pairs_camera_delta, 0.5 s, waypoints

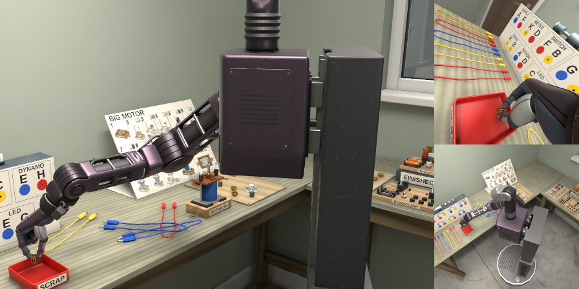R -422 254 1124, 0 97 26, -100 0 1, 2, tips 13 29 104, 13 48 105, 5 38 53, -9 35 47, -18 35 43. Base. Camera 599, 0 -97 -26

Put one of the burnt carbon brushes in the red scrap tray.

position x=+2 y=+1 z=+2 rotation rx=+0.1 ry=+0.0 rz=-0.1 grip=-2 thumb thumb_x=+1 thumb_y=+12 thumb_z=-4 index index_x=+2 index_y=-13 index_z=-5 middle middle_x=+0 middle_y=+0 middle_z=+0 ring ring_x=+1 ring_y=-1 ring_z=+1 little little_x=+1 little_y=-1 little_z=+1 | base forward=+0 left=+0 turn_left=+0.0
